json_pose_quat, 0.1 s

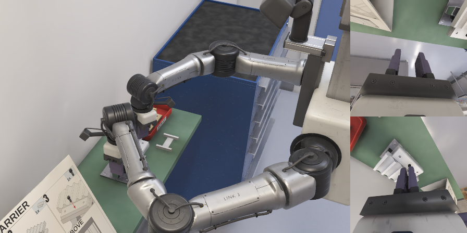R 584 77 162, 1 3 -100, -86 51 0, 5. L 546 292 215, 0 0 -100, 0 -100 0, 36. Base. Camera 24 1215 1205, 29 -74 -61, -92 -39 3
{"right": {"position": [0.584, 0.077, 0.162], "rotation": [0.011, -0.495, 0.869, 0.009], "gripper": 0.005}, "left": {"position": [0.546, 0.292, 0.215], "rotation": [0.000, -1.000, 0.000, -0.001], "gripper": 0.036}, "base": [0.000, 0.000, 0.000]}

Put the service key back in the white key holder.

{"right": {"position": [0.584, 0.076, 0.178], "rotation": [0.009, -0.498, 0.867, 0.008], "gripper": 0.000}}
